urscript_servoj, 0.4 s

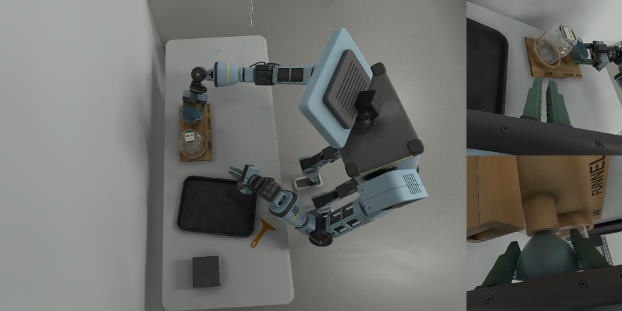R joints 77 33 -16 38 -94 79 95, 670 -389 75, 40 69 -60, -88 48 -2, 71. L joints 59 10 -36 109 -143 67 28, 555 -37 186, 52 -69 -50, -52 -72 46, 8. Torso joints 409. Base. Camera 649 393 1562, -8 -34 -94, -97 25 -1
servoj([1.3378, 0.5829, -0.2798, 0.6648, -1.6386, 1.3748, 1.6592]) # right
rq_move(91) # right
servoj([1.0335, 0.1772, -0.6282, 1.8990, -2.4973, 1.1629, 0.4946]) # left
rq_move(235) # left
set_torso([0.409])
set_base([0.000, 0.000, 0.0000])

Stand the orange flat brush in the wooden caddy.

rq_move(24) # right
rq_move(234) # left
set_base([0.000, 0.000, -0.0001])
